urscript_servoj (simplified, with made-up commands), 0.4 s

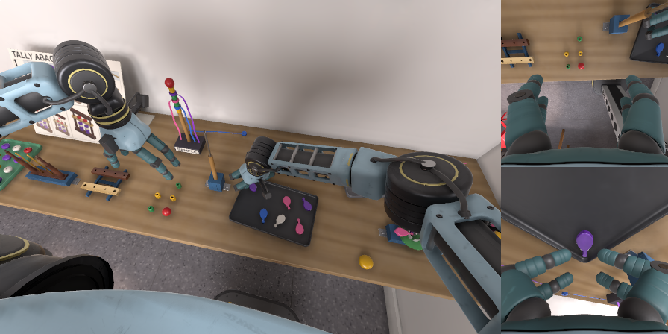R joints 75 -5 -111 64 -109 52 131, 493 112 27, 24 19 -95, -62 78 0, 30, tips 19 -23 109, 19 23 109, -19 23 109, -19 -23 109. L joints 32 87 -27 132 -88 96 -47, 347 324 243, 0 0 -100, 0 -100 0, 112, tips 19 66 131, 19 -66 131, -19 -66 131, -19 66 131. Torso joints 735. Base. Camera 123 20 644, 55 14 -82, 24 -97 0
right: servoj([1.3105, -0.0798, -1.9381, 1.1248, -1.8970, 0.9009, 2.2888])
right: rq_move(186)
right: set_thumb([0.019, -0.023, 0.109])
right: set_index([0.019, 0.023, 0.109])
right: set_middle([-0.019, 0.023, 0.109])
right: set_ring([-0.019, -0.023, 0.109])
left: servoj([0.5626, 1.5202, -0.4698, 2.3019, -1.5404, 1.6686, -0.8132])
left: rq_move(0)
left: set_thumb([0.019, 0.066, 0.131])
left: set_index([0.019, -0.066, 0.131])
left: set_middle([-0.019, -0.066, 0.131])
left: set_ring([-0.019, 0.066, 0.131])
set_torso([0.735])
set_base([0.000, 0.000, 0.0000])

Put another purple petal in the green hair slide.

right: servoj([1.2958, -0.0838, -1.9449, 1.1092, -1.9034, 0.8890, 2.2852])
right: set_middle([-0.019, 0.024, 0.109])
right: set_ring([-0.019, -0.024, 0.109])
set_base([0.000, 0.000, 0.0002])
